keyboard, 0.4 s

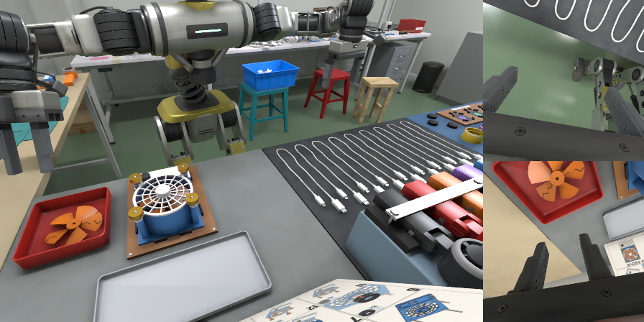R -359 248 312, 4 91 -42, 99 0 11, 40. L 318 251 763, 0 100 0, -88 0 -47, 110. Base. Camera 1223, 0 60 80, 100 0 0

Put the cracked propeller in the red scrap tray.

esc
